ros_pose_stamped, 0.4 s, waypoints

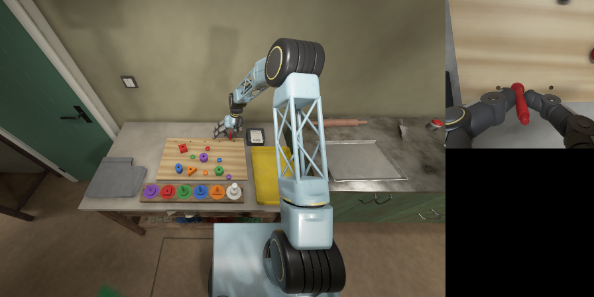R 774 148 111, 0 10 -99, 1 99 10, 6, tips 0 -16 175, 30 108 169, 0 13 177, -30 108 169. Base. Camera 15 203 925, 62 0 -78, 0 -100 0
pose: {position: {x: 0.7737, y: 0.1479, z: 0.1105}, orientation: {x: -0.006, y: -0.999, z: -0.051, w: 0.001}}
gripper: {position: 0.0057}
thumb: {thumb_x: 0.0000, thumb_y: -0.0158, thumb_z: 0.1752}
index: {index_x: 0.0303, index_y: 0.1075, index_z: 0.1687}
middle: {middle_x: 0.0000, middle_y: 0.0132, middle_z: 0.1770}
ring: {ring_x: -0.0303, ring_y: 0.1079, ring_z: 0.1686}
base: {forward: 0.0000, left: 0.0000, turn_left: 0.000}

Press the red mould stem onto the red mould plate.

pose: {position: {x: 0.7032, y: 0.2200, z: 0.1268}, orientation: {x: -0.007, y: -0.998, z: -0.057, w: 0.007}}
gripper: {position: 0.0000}
thumb: {thumb_x: 0.0000, thumb_y: 0.0040, thumb_z: 0.1658}
index: {index_x: 0.0303, index_y: 0.0982, index_z: 0.1739}
middle: {middle_x: 0.0000, middle_y: -0.0163, middle_z: 0.1616}
ring: {ring_x: -0.0303, ring_y: 0.0986, ring_z: 0.1740}
